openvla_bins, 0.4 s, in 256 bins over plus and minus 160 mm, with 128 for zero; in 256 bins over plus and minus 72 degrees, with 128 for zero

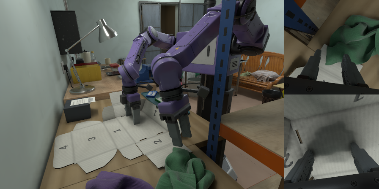R -44 104 688, 5 94 33, 45 27 -85, 81. L 120 129 451, 25 96 14, -68 28 -68, 46. Base. Camera 340, -6 -94 -33

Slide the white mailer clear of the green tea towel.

128 128 128 128 128 128 218 126 130 127 128 128 128 124 128 128 128
